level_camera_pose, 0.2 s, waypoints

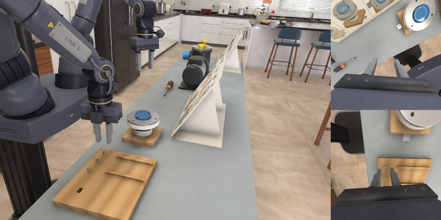R -172 411 631, 0 100 1, 99 0 -15, 24. L -73 270 976, 1 100 0, -76 1 -65, 50. Base. Camera 486, 2 43 90, 100 -5 0
R457603408500600501599500485024 L482567494501600500424501435050 B500500500

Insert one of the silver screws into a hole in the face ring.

R457605408500600500599500486024 L478561504500600500454500411050
